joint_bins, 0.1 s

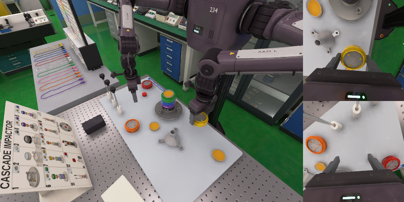R joints 106 24 -127 96 -59 12 6, 490 -125 103, 0 0 -100, -43 -90 0, 89. L joints 100 59 -115 130 -74 -7 68, 344 218 119, 0 0 -100, -100 3 0, 77. Torso joints 762. Base. Camera 728 465 652, -36 -62 -70, -82 56 -7

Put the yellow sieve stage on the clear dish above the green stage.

127 128 128 128 129 127 128 207 137 113 127 128 130 137 142 156 130 128 128 128
